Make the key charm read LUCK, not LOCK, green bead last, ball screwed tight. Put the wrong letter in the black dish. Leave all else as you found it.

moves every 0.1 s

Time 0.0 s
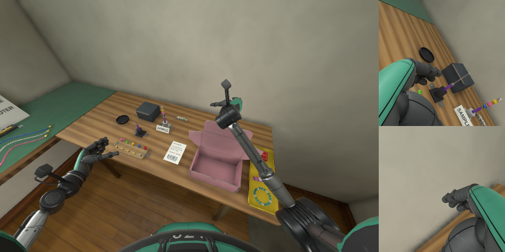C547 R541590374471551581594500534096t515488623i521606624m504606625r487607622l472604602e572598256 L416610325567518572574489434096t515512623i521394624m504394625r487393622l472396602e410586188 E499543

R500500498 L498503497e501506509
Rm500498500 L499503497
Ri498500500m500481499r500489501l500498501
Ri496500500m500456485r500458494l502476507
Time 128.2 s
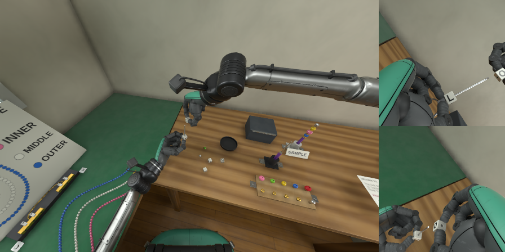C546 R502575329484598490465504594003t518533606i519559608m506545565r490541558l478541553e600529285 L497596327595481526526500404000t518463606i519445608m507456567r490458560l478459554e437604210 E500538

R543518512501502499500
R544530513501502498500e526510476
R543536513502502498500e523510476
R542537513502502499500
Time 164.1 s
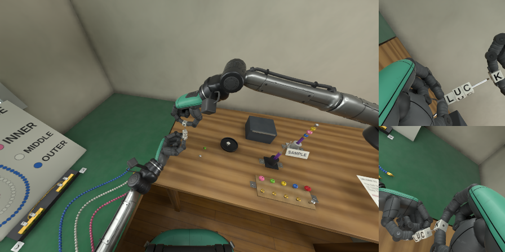C546 R496578328494600501410494542003t518533607i518558608m507544565r490541558l478541552e599540285 L497596327595481526526500404000t517463606i519444608m507456567r490458560l478459554e437604210 E500538

R499506499
R499505499
hold
Rt499503499i501495497m500500499r500501499
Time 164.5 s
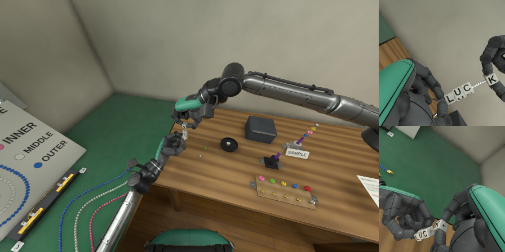C546 R496580327495600502410494542003t518533607i518558608m507544565r490541558l478541552e599540285 L497596327595481526526500404000t517463606i519444608m507456567r490458560l478459554e437604210 E500538

R500500500
hold
R500501500500502500500
R500505500500515500500
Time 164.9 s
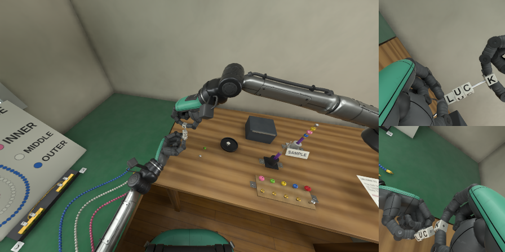C546 R496580327495600502411494545003t517533607i518558608m507544564r490542557l478541552e599540285 L497596327595481526526500404000t517463606i519444608m507456567r490458560l478459554e437604210 E500538

R501510499499530500500
R501512499499538500500
R500512499500537500500e488503508
R499507500500523500500e492502506
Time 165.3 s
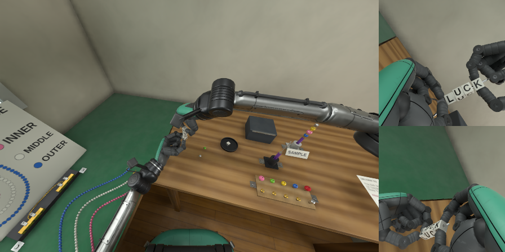C546 R497585327496600503444495582003t517533607i518558608m507544564r490542557l478541552e597541287 L497596327595481526526500404000t517463606i519444608m507456567r490458560l478459554e437604210 E500538

R499502500500509500500e496500503
R500500500
hold
hold
hold
